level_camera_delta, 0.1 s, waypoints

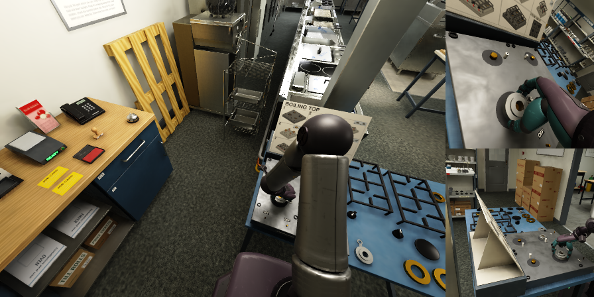R 289 799 389, 0 100 0, 95 0 32, 60, tips 15 7 125, 24 81 125, 6 82 125, -10 43 56, -22 42 51. Base. Camera 886, 0 75 66, 100 0 0

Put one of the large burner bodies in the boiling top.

R500510500500500500485t501525498i499487498m500488497r500500500l500500500 B500501500
